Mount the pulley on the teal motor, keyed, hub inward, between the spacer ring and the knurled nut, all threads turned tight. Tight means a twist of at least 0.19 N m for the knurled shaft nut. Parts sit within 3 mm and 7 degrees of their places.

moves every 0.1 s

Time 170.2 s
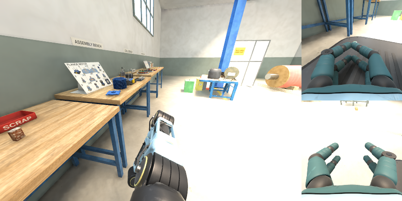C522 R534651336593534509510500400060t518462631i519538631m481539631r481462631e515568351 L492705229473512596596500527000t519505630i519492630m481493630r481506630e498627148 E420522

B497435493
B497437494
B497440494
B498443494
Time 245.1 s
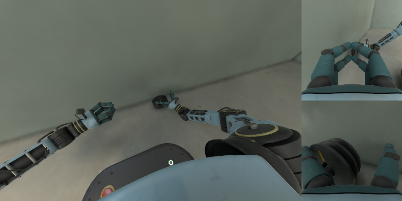C552 R528655382432499573573500568112t518407614i519580625m481580624r481469632e589595300 L452605322571505571571500429000t519505630i519492630m481493630r481506630e384576218 E478552

Rt501502501r500509499
R498499500t501503502
R497498499t501505504
R496497500t500503502
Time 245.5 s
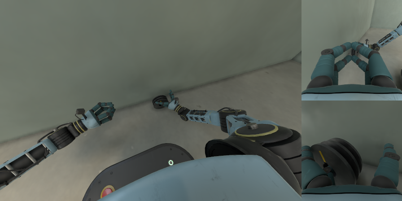C552 R527655382431499573573500569112t519408615i519580625m481580624r481475631e589596300 L452605322571505571571500429000t519505630i519492630m481493630r481506630e384576218 E478552

R497495500t500501501
R498494500
R499492501
R499490501t498499500
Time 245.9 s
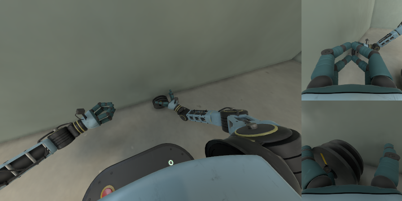C552 R527654381432500573573500568112t519408615i519580625m481580624r481475631e590595300 L452605322571505571571500429000t519505630i519492630m481493630r481506630e384575218 E478552

R500488501501501502500 Lm500503499
R500485500502501503500t497500500
R501483500503501503500t498500500
R500480501504501504500t501500500
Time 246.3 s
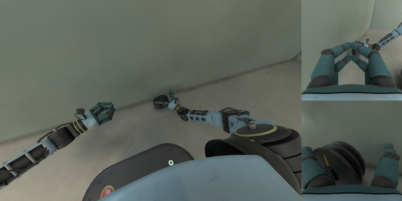C552 R527652380432496574574498568112t517408615i519580625m481580624r481476631e591595299 L452605321571505571571500429000t519505630i519492630m481493630r481506630e383575217 E478552

R500478502504501505500
R499480501502501505500
R499482500502500505500
R499485500
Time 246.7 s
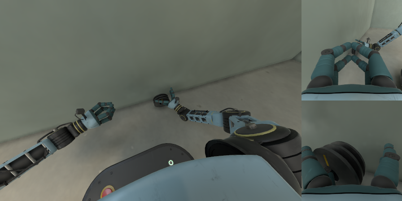C552 R527648380433489574574496567112t518408615i519580625m481580624r481476631e591595298 L452605321571505571571500429000t519505630i519492630m481493630r481506630e383575217 E478552

hold
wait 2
R500492501
R500490501e503493503 L500497499
R500487501e503490503 L500494499e500495501
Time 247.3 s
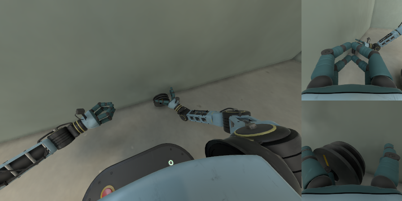C552 R527647380433488573574496567112t518408615i519580625m481580624r481476631e591594298 L452605321571505571571500429000t519505630i519492630m481493630r481506630e383575217 E478552

R499483501e503486502 L500489499m500504499e500491501
R499479501e503483501 L500485499e500487501
R499475500e503479500 L500481499e501483501
R500470501e503475500 L499477499m500504498e501479501
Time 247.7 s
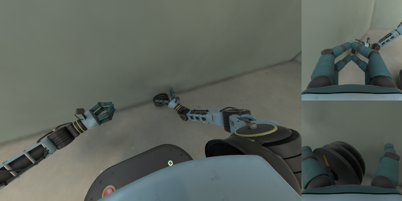C552 R527646380433488573574496567112t518408615i519580625m481580624r481476631e592594299 L453605321571505571571500429000t519505630i519492630m481493631r481506630e383575217 E478552

R500467500e504472500 L499473499e500475501
R500463501e506469500 L500469499e499473501
R499463500e507469500 L500468499e499473501
R499465501e505471500 L500471499e500475501
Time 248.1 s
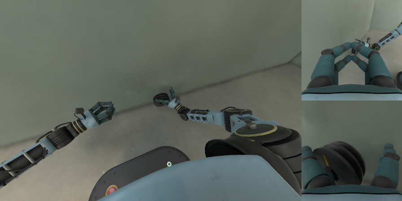C552 R527645380433488573574496567112t518408615i519580625m481580624r481476631e592593299 L452604321571505571571500429000t519505630i519492630m481493630r481506630e383574217 E478552

R499468500e503472500 L500474499e500476501
R500468501e502473500 L500475499e501476501
R500467500e502472500 L500474499e501475501
R500467501e502471500 L500473499e501475501
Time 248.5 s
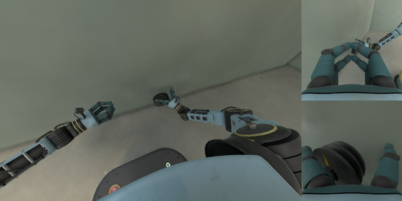C552 R527645380433488573574496567112t518408615i519580625m481580624r481476631e593593299 L452604321571505571571500429000t519505630i519492630m481493630r481506630e383575217 E478552

R500467500e503471501 L500472499e500474501
R499468500e503472501 L500474499e500475501
R499468500e503473500 L499475499e500476501
R499467500e504472500 L499473499e500476501
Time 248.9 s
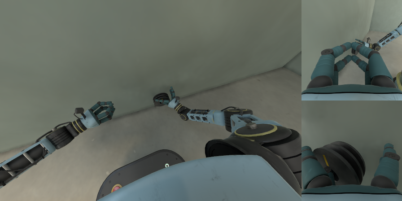C552 R527645380433488573574496567112t518408615i519580625m481580624r481476631e593593299 L453604321571505571571500429000t519505630i519492630m481493630r481506630e383574217 E478552

R500469500e503473500 L500475499e500477501
R500468501e503473500 L500475498e500477501
R500469501e502474500 L500476498e501477501
R499468500e502473500 L500475498e500476501
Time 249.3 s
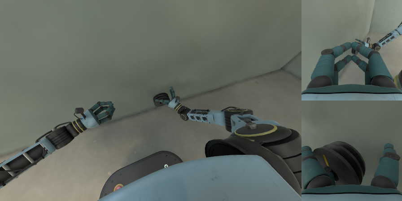C552 R527645380433488573574496567112t518408615i519580625m481580624r481476631e593593298 L452604321571505571571500429000t519505630i519492630m481493630r481506630e383574217 E478552

R499468500e502472501 L500474499e501476502
R499467500e503471501 L500473499e500475501
R499467500e503472501 L499473499e500475501
R500467500e503472500 L499473498e500475501
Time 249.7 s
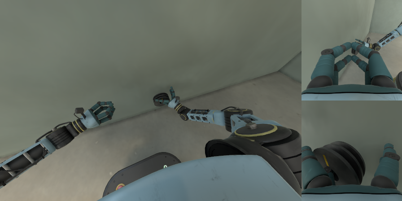C552 R527645380433488573574496567112t518408615i519580625m481580624r481476631e593593299 L453604321571505571571500429000t519505630i519492630m481493630r481506630e383574217 E478552

R500468500e502473500 L500474498e500476501
R500468500e502473500 L500475498m500503499e501476501
R499467500e502472500 L500474498e500475502
R499466500e503471501 L499472498e500474501
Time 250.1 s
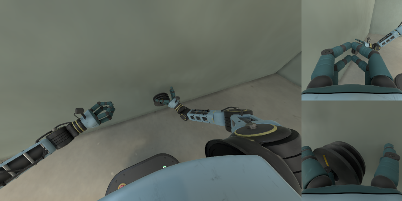C552 R527645380433488573574496567112t518408615i519580625m481580624r481476631e593593298 L453604321571505571571500429000t519505630i519492630m481493631r481506630e383575217 E478552

R499467500e503472501 L499473498m500503498e500475501
R500469500e502473501 L500475498e501477502
R500469499e502473500 L500475499e501477502
R499467499e502472500 L500473499e501475502
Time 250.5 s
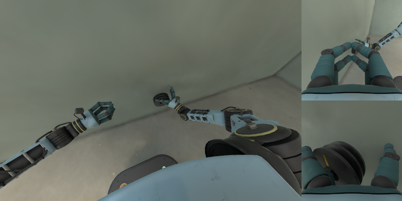C552 R527645380433488573574496567112t518408615i519580625m481580624r481476631e593593298 L453604321571505571571500429000t519505630i519492630m481493630r481506630e383575216 E478552

R499465500e503470500 L500472498e500474502
R500501499500500500500e489500501 L500502498e503498503
Re496513501 Le501512502
Re503517500 Le500518501
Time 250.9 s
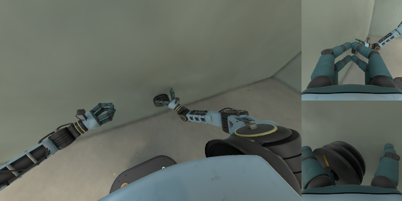C552 R527649380433488573574494567112t518408615i519580625m481580624r481477631e590596299 L453607321571505571571500429000t519505630i519492630m481493630r481506630e384576217 E478552

hold
hold
R499490499498500502500 Lm500504499
hold
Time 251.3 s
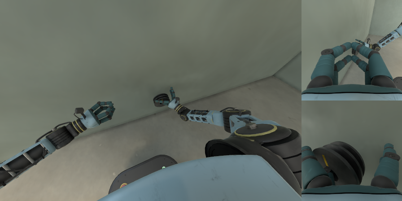C552 R527647380433488573574493567112t518408615i519580625m481580624r481475631e592594298 L453604321571505571571500429000t519505630i519492630m481493630r481506630e383575217 E478552

hold
hold
Rm500491505
Rm500493504
Rm500487507
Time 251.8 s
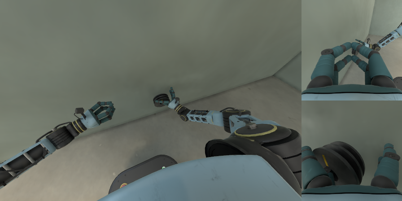C552 R527647379433488573574493567112t518408615i519580625m481576627r481475631e591594298 L453604321571505571571500429000t519505630i519492630m481493630r481506630e383575217 E478552

Rm500487506
Rm500487506
Rm500487505
Rm500486504
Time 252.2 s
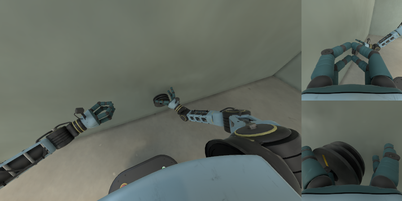C552 R527647379433488573574493567112t518408615i519580625m481562633r481475631e592594298 L453604321571505571571500429000t519505630i519492630m481493630r481506630e383575217 E478552

Rm500486504
Rm500488503
Rm500490502
hold
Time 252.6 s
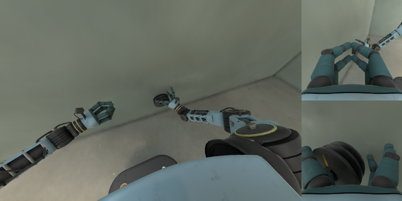C552 R527647379433488573574493567112t518408615i519580625m481548637r481475631e592594298 L453604321571505571571500429000t519505630i519492630m481493630r481506630e383575217 E478552

Rm500496500
Rm500497500
hold
R499489500m500497500 L499496498
R499485500e503490501 L499491498e500493501
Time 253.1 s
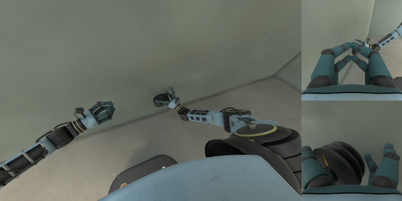C552 R527646379433488573574493567112t518408615i519580625m481543637r481475631e592594298 L452604321571505571571500429000t519505630i519492630m481493630r481506630e383575216 E478552

R500478500m500497499e502483501 L499485498e500486502
R500472499m500497499e501476501 L500478498e501479502
R499467499m500497499e502472500 L500473498e500475502
R499462499m500496499e505469500 L500468498e500472501
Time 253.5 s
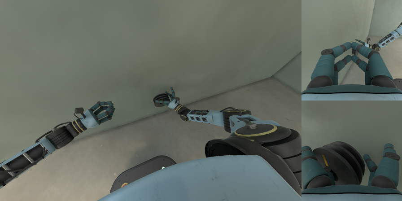C552 R527646379433488573574493567112t518408615i519580625m481539636r481475631e592595298 L453604321571505571571500429000t519505630i519492630m481493630r481506630e383576216 E478552

R499460500m500495499e506468500 L500467498e499471501
R499461500m500495499e506468501 L500467498e499472501
R499466499m500495499e504471501 L500472497e500474501
R500468499m500495499e503472501 L499473498e500476501
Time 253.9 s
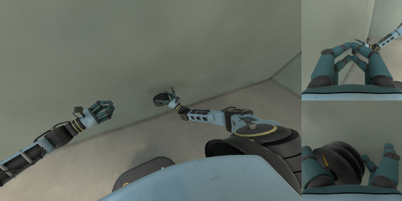C552 R527645379433488573574493567112t518408615i519580625m481534635r481474631e593594298 L453602321571505571571500429000t519505630i519492630m481493630r481506630e383575216 E478552

R500468499m500495499e502473501 L499475498e501476502
R500467500m500496499e502472501 L499473498e500475502
R500497498500500500500m500496499e493498501 L500498498e502497502
Rm500497499e498510501 Le500510501
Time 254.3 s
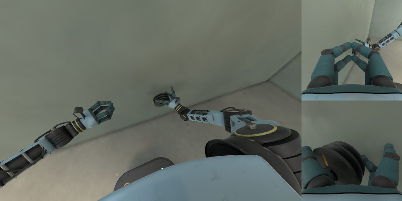C552 R527647380433487573574491567112t518408615i519580625m481529634r481475631e592593299 L452604321571505571571500429000t519505630i519492630m481493630r481506630e383574217 E478552

hold
R499494500
hold
R499491499498500502500 L499498497
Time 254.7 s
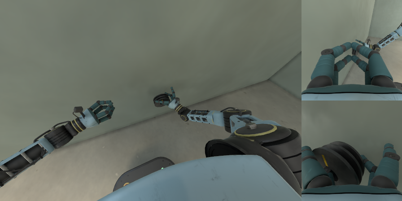C552 R527646379433487573574490567112t518407615i519580625m481528634r481474631e592594298 L453602321571505571571500429000t519505630i519492630m481493630r481506630e383574216 E478552

R500498499500500500500
R500497499
L500498498
hold
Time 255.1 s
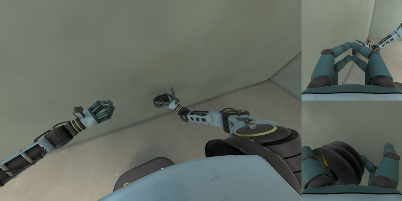C552 R527648379432487572574487567112t518407615i519580625m481528634r481473631e591595298 L452602321571505571571500429000t519505630i519492630m481493630r481506630e383574216 E478552

hold
hold
R500497498500500500500
hold
hold
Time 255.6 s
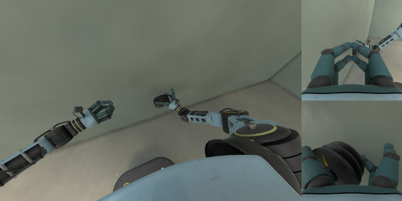C552 R528649379432487572573485566112t518407615i519580625m481528634r481473631e590595298 L453602321571505571571500429000t519505630i519492630m481493630r481506630e383574216 E478552

hold
hold
R499492500498500502500m500501499
Rm500489499
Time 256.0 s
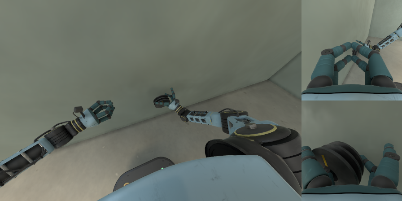C552 R528649379432487572573485566112t519407615i519580625m481528633r481472631e590596298 L453602321571505571571500429000t519505630i519492630m481493630r481506630e383574216 E478552

Rm500487498
Rm500487497
Rm500487497
Rm500487497
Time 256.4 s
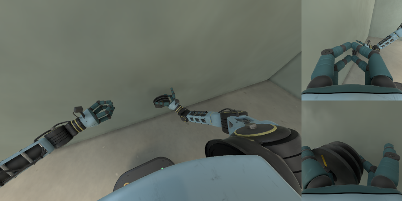C552 R528649379432486572573485566112t519407614i519580625m481518632r481471631e590596298 L453602321571505571571500429000t519505630i519492630m481493630r481506630e383574216 E478552

Rt500501501m500488496
Rm500488496
Rm500488496
hold
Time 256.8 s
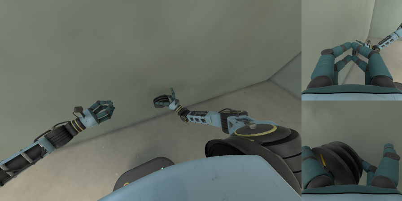C552 R528649379432486572573484566112t519407614i519580625m481512631r481471631e590596298 L453602321571505571571500429000t519505630i519492630m481493630r481506630e383574216 E478552

hold
R495489495497497502500m500488495 L488499492500497500500
R490485489497495502500m500488495 L475499486500493500500
R484480483496491503500 L459499478501489500500
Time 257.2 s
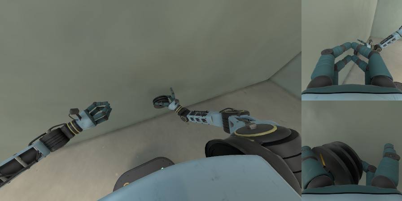C552 R526647376429487570571484569112t519407615i519580625m481508629r481471631e591595298 L447602319567506574574499433000t519505630i519492630m481493630r481506630e382573213 E478552

R499492499500500501500 L499498497501500500500
R505497505500503500500 L514499505
hold
Rm500493496
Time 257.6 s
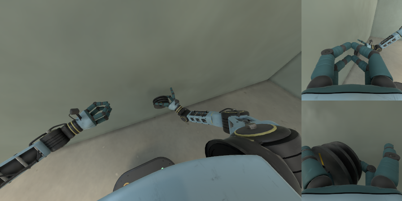C552 R526648377430486570571482568112t519407615i519580625m481504628r481470631e591595297 L449602320568506573573500432000t519505630i519492630m481493630r481506630e383573212 E478552

L500497496500500500500
hold
R499494500496500503500
R499495500
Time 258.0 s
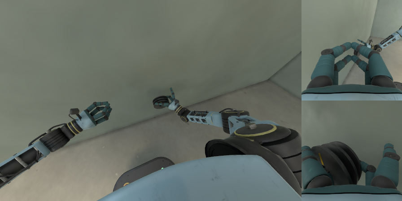C552 R526648377430486570571482568112t519407615i519580625m481504627r481469631e591595298 L449602320568506573573499432000t519505630i519492630m481493630r481506630e383573213 E478552

R499495500496500503500
R499495499496500503500
hold
R499495499 L499499498
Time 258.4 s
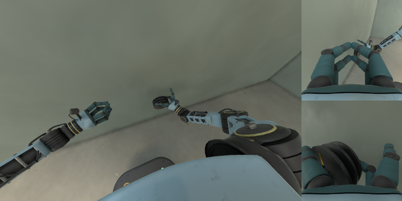C552 R526649377430487570571484568112t519407615i519580625m481504627r481469631e590596298 L449602320568506573573499432000t519505630i519492630m481493630r481506630e383573213 E478552

R500495500
R500496500
hold
R499495500m500509502r500499500
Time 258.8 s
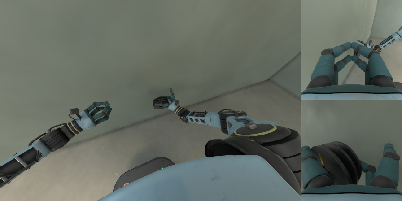C552 R526650377430487570571484568112t519407615i519580625m481504627r481469631e589596298 L449602320568506573573499432000t519505630i519492630m481493630r481506630e383573213 E478552

Rm500508501r500500501
R499493500496500502500r500500501
Rt500501501m500507501r500501500
Rm500508501
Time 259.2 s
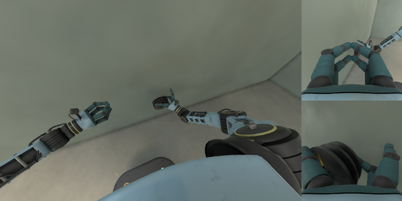C552 R526650377430487570571484568112t519405613i519580625m481513629r481467631e589596298 L449602320568506573573499432000t519505630i519492630m481493630r481506630e383573213 E478552

Rm500505501
Rm500502501
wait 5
R499491499
R499490499
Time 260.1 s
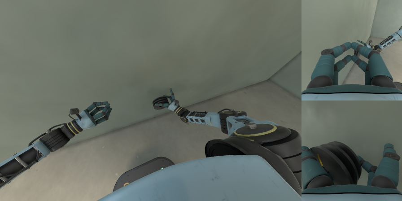C552 R526650377430487570571484568112t519405613i519580625m481516630r481467631e589596298 L449602320568506573573499432000t519505630i519492630m481493630r481506630e383573213 E478552

hold
hold
hold
R497490497497498503500
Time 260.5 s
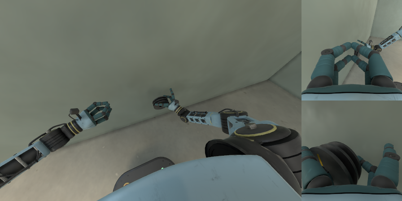C552 R526649377430487570571484568112t519405613i519580625m481516630r481467631e590596298 L449602320568506573573499432000t519505630i519492630m481493630r481506630e383573213 E478552

R495488495496496503500
R491484493496493503500
R489482492495491502500
R487480490495489502500
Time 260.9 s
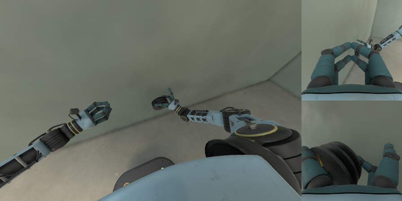C552 R523647375424488564565486574112t519405613i519580625m481516630r481467631e592594298 L449602320568506573573499432000t519505630i519492630m481493630r481506630e383573213 E478552

R486479488495487502500
R485477487495486502500
R484476487495485502500 L499499496
R484476487495485502500 L493500487497499498500
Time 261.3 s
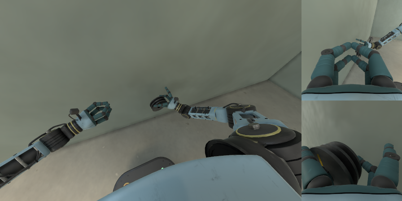C552 R518641370415489551552487584112t519405613i519580625m481516630r481467631e594589300 L449602319568506573573499432000t519505630i519492630m481493630r481506630e383573213 E478552

R484482487498485500500 L486502476493497497500
R484481487498485500500 L479505463488494495500m500503499
R483480487496485500500 L478509456485492494500
R482472487494485501500 L485516456486489492500
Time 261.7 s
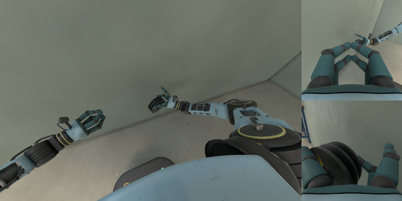C552 R513637365407490535536487592112t519405613i519580625m481516630r481467631e594586303 L442605307563513577578485439000t519505630i519492630m481493631r481506630e382566202 E478552

R482471487494485501500 L497524461489486492500m500503498
R483473487494486500500 L514532474494483492500
R484476487494486500500 L528538486499481494500
R484482487493485500500 L539541497503479496500
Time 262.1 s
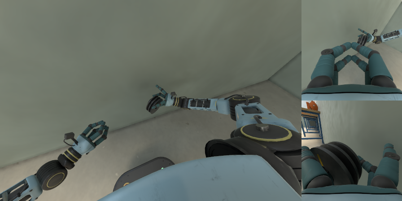C552 R507630361402491518519489598112t519406613i519580625m481516630r481468631e595582306 L448616300548512587586474456000t519505630i519492630m481493630r481506630e384570195 E478552

R483481487494485500500 L544543503504479498500
R483481486494485500500 L546543507504482500500
R483477487494485500500 L547542511504485502500
R483477487494485499500 L548540514504490505500
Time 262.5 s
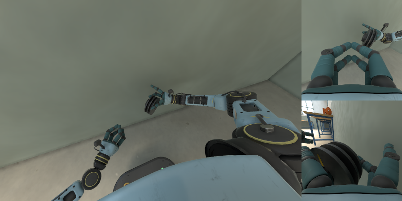C552 R501625356400491500501492600112t519406613i519580625m481516630r481468631e592580309 L463631304528507596594476474000t519505630i519492630m481493630r481506630e400597196 E478552

R483477487494485499500 L548539516503493507500
R483473487494486499500 L547538519502498510500
R484474488494487499500e492490511 L547536521501502512500m500504499
R487482490494489499500e491491510 L545535522500505513500
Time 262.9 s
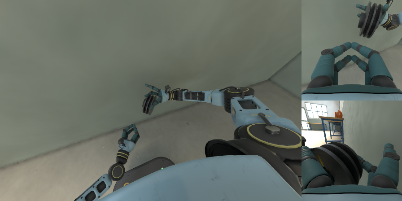C552 R496619352402490484484495599112t519406613i519580625m481516630r481469631e589578313 L479645311524508597596487477000t519505630i519492630m481493630r481506630e417611203 E478552

R489488491495491498500e490493509 L542532522499506513500
R492490493495493498500 L535527519498506512500
R493488495496495498500 L526519514498505510500
R496490496496497498500 L515510507
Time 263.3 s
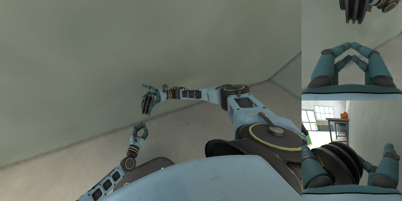C552 R493618349403490476476496597112t519406613i519580625m481516630r481469631e586577315 L491655318529513595596499471000t519505630i519492630m481493630r481506630e428616212 E478552

R497487497
R499488498495500498500
R499489498495500497500
hold
